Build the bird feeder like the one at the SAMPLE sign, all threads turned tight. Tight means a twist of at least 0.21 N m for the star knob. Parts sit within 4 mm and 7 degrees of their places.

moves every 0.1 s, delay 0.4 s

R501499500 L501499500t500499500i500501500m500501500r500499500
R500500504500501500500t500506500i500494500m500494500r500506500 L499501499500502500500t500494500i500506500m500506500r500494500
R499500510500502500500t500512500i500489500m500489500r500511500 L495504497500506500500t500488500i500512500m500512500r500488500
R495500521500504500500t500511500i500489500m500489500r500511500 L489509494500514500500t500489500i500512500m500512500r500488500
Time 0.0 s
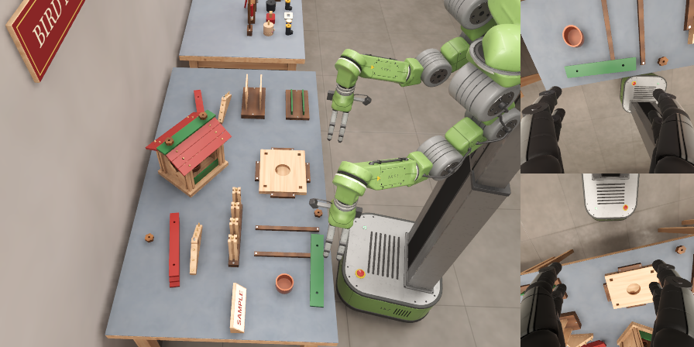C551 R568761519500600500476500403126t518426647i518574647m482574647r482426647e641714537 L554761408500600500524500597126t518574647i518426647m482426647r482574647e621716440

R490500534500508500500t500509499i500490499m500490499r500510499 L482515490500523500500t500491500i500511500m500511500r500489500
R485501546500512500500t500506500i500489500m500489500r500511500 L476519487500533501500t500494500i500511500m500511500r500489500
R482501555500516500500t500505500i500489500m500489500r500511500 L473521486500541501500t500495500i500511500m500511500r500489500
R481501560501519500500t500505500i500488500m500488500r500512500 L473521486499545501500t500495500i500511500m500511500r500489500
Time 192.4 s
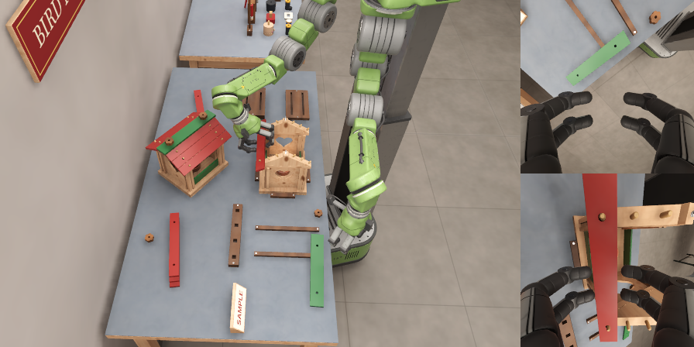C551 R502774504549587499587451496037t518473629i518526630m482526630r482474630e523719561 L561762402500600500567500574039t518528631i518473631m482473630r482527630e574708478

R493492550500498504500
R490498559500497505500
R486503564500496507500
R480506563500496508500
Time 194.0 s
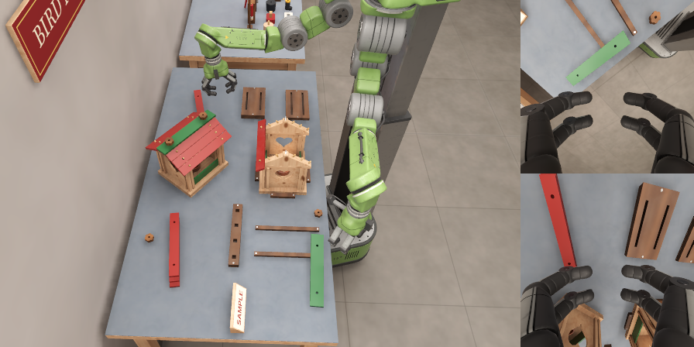C551 R458776579512599501598488514036t518474630i518526630m482526630r482473630e528718590 L561762402500600500567500574039t518528631i518473631m482473630r482527630e574708478

R482541505
R492531502500500503500
R498520501500500503500
R501509500
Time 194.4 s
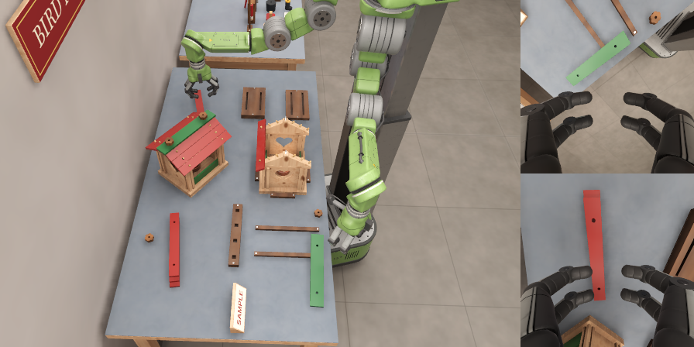C551 R439792589504600500598496519036t518474630i518526630m482526630r482473630e515720593 L561762402500600499567500574039t518528631i518473631m482473630r482527630e574708478

R501502500
hold
hold
hold
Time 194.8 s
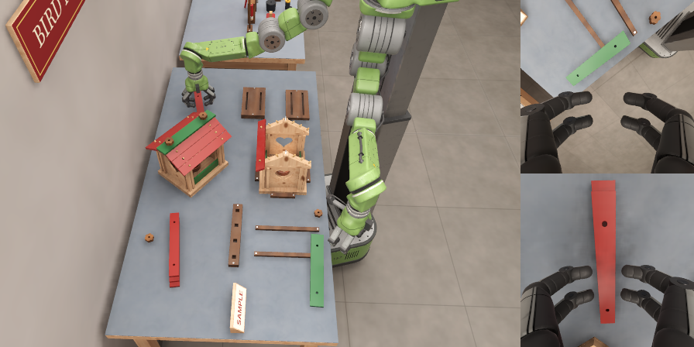C551 R436804590501600500598499519036t518474630i518526630m482526630r482473630e510721593 L561762402500600499567500574039t518528631i518473631m482473630r482527630e574708478

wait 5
R500501499
R500503498
R501506498
R501510499
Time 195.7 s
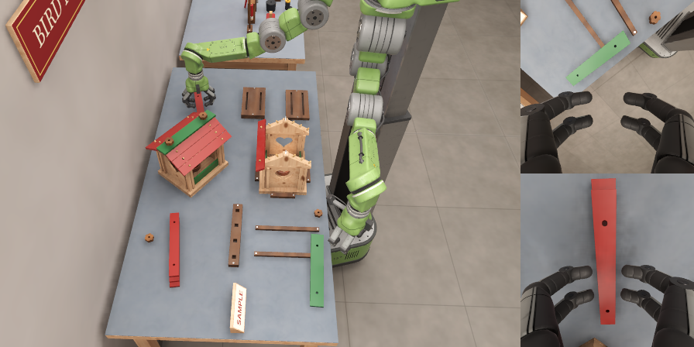C551 R436804589500600500598500519036t518474630i518526630m482526630r482473630e510722593 L561762402500600499567500574039t518528631i518473631m482473630r482527630e574708478

R501512500
R501511500
R501508501
R501505501
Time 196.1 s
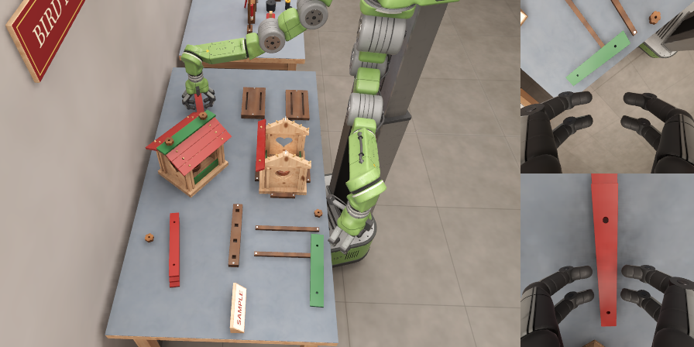C551 R435806588500600500598500519036t518474630i518526630m482526630r482473630e510722593 L561762402500600499567500574039t518528631i518473631m482473630r482527630e574708478

hold
hold
hold
Rt500505500i500495500m500495500r500504500
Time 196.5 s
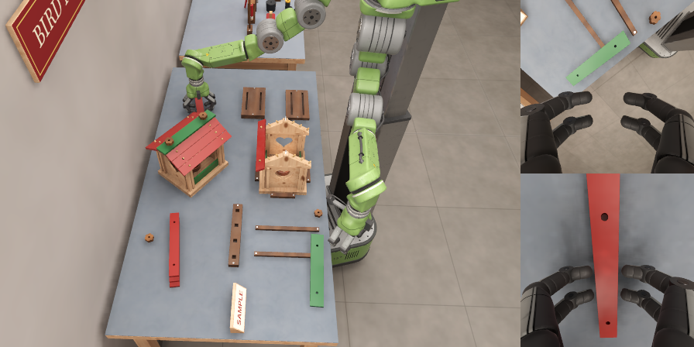C551 R436811588500600500598500519036t518474630i518526630m482526630r482473630e508722593 L561762402500600499567500574039t518528631i518473631m482473630r482527630e574708478

hold
Rm500495500r500504500
Rt500500501i500495500m500495500r500504500
Rt500497500i500501500m500501500r500504501
Rt500499499i500498499m500498499r500502499
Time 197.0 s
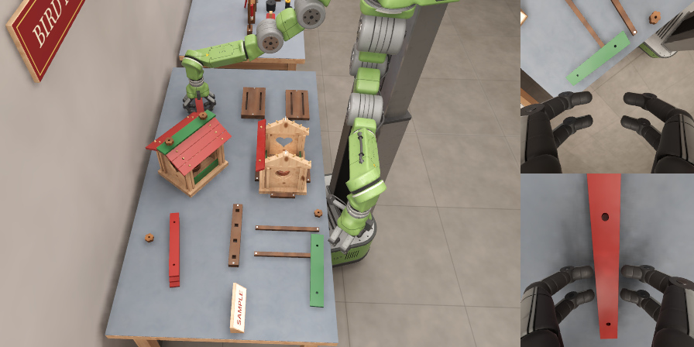C551 R435811588500600500598500519032t518476630i518524630m482524630r482475630e508722592 L561762402500600499567500574039t518528631i518473631m482473630r482527630e574708478

Rt500503498i500494497m500494497r500506497
Rt500506497i500489495m500489495r500509495
Rt500506498m500489495r500510496
Ri500492497
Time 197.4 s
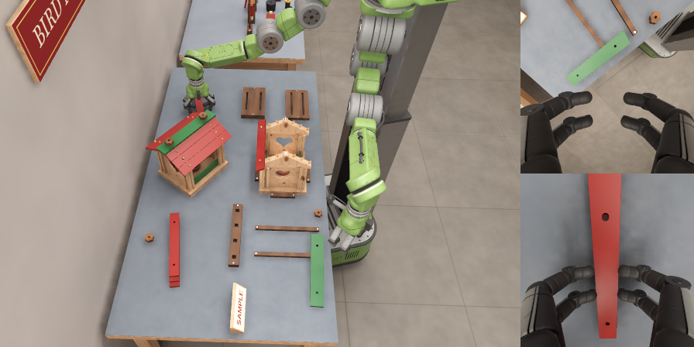C551 R435811588500600500598500519030t518476631i518522631m482522631r482478631e508722592 L561762402500600499567500574039t518528631i518473631m482473630r482527630e574708478

Rm500491496
hold
hold
R501496501
R502490500
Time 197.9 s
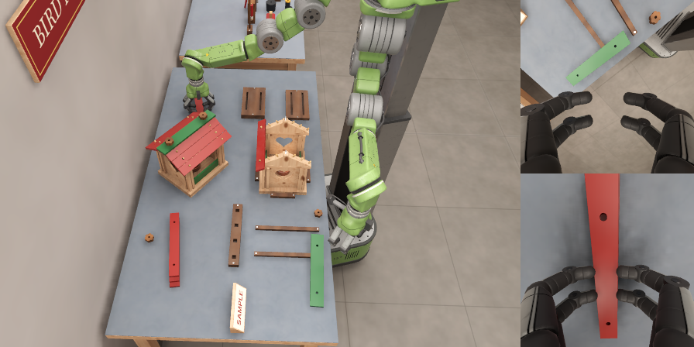C551 R435810588500600500598500519025t518478630i518519629m482520630r482479630e508722593 L561762402500600499567500574039t518528631i518473631m482473630r482527630e574708478

R506479498500500499500
R512469495
R521463488501501497500
R530461481501502496500
R537464475501503494500
